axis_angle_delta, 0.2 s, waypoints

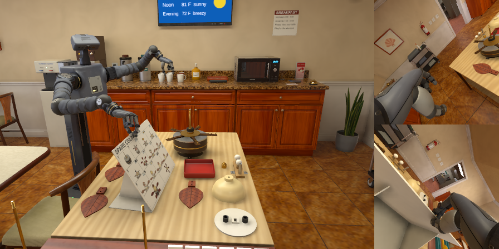R 756 -528 1018, 42 -35 -84, 91 17 38, 0, tips 15 37 124, 24 51 126, 6 51 125, -10 40 58, -21 40 53. L 520 372 1177, 17 0 -98, -98 -1 -17, 37, tips 15 -11 124, 15 -82 125, 7 -43 74, -10 -40 66, -22 -39 60. Base. Camera 1395 -1477 1437, -35 88 -32, 93 36 -1

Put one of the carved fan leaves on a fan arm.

right position: 0.0 -0.8 1.0; rotation: 0.00 0.01 1.00 1.0; thumb: 0.1 1.5 -0.5; index: -0.2 -0.8 -0.3; middle: 0.0 -0.5 -0.2; ring: 0.0 0.1 -0.2; little: 0.0 0.1 -0.2
left position: 0.0 0.0 0.0; gripper: 3.7; thumb: 0.0 0.0 0.0; index: 0.0 0.0 0.0; middle: 0.0 0.0 0.0; ring: 0.0 0.0 0.0; little: 0.0 0.0 0.0
base: 0.0 0.0 0.0
